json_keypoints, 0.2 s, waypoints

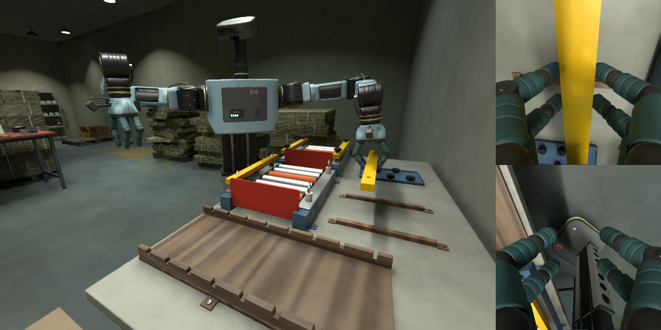R 332 -419 261, 0 0 -100, -78 -63 0, 39, tips 19 -28 131, 19 28 131, -19 28 131, -19 -28 131. L 475 350 163, 9 10 -99, -67 -73 -13, 25, tips 19 20 130, 19 -21 130, -19 -21 130, -19 20 130. Base. Camera 1086 -191 379, -94 19 -28, 20 98 -3
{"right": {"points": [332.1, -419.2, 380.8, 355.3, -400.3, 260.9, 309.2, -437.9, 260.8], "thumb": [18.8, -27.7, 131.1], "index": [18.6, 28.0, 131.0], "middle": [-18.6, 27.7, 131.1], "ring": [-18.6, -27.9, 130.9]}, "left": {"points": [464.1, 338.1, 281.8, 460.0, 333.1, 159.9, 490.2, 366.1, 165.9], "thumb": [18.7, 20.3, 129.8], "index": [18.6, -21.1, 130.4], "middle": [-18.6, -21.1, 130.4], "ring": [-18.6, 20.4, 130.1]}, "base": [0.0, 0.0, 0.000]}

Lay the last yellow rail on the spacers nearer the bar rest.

{"right": {"points": [332.2, -419.3, 380.7, 355.4, -400.5, 260.8, 309.5, -437.9, 260.7], "thumb": [18.8, -27.7, 131.0], "index": [18.6, 28.1, 131.0], "middle": [-18.6, 27.6, 131.0], "ring": [-18.6, -28.4, 130.8]}, "left": {"points": [410.5, 293.5, 281.6, 410.0, 293.2, 160.6, 430.3, 315.4, 164.3], "thumb": [18.7, -0.9, 120.4], "index": [18.6, 14.5, 112.0], "middle": [-18.6, 13.6, 111.9], "ring": [-18.6, -13.7, 111.8]}}
